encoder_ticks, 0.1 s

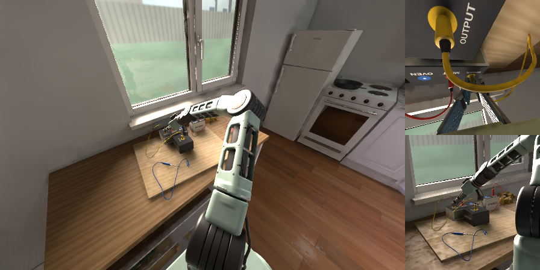R joints 65 57 53 89 -4 18 -57, 704 -217 105, 71 25 -65, -34 94 0, 12. Torso joints 310. Base. Camera -14 79 639, 60 -51 -62, -65 -76 0
2788,2702,2656,3060,1998,2253,1401,12,310,0,0,2048

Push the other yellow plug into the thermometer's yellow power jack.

2786,2700,2656,3060,1999,2253,1403,26,310,0,0,2048
